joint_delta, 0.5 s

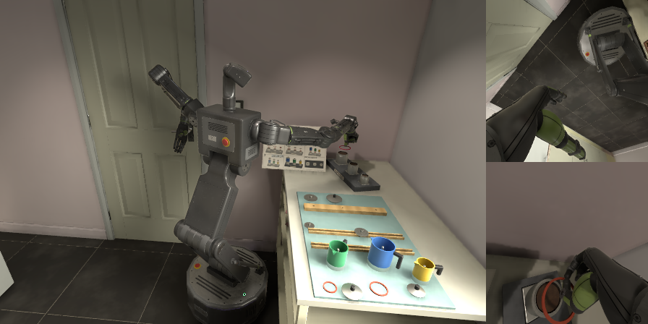R joints 76 37 -54 38 65 -59 -5, 694 -418 129, 0 1 -100, 100 0 0, 0, tips 18 38 106, 19 52 108, 6 44 65, -10 42 58, -22 41 52. L joints 16 133 -61 138 116 -70 31, 25 380 161, -88 -37 -30, -21 -25 94, 96, tips 15 12 123, 21 -106 124, 4 -106 125, -13 -107 122, -28 -104 102. Torso joints 457. Base. Camera -1056 -831 785, 75 51 -42, 57 -82 2

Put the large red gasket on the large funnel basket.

R471490503495495530502500t501504498i500496497m500500500r499500501l501499500 B500500500
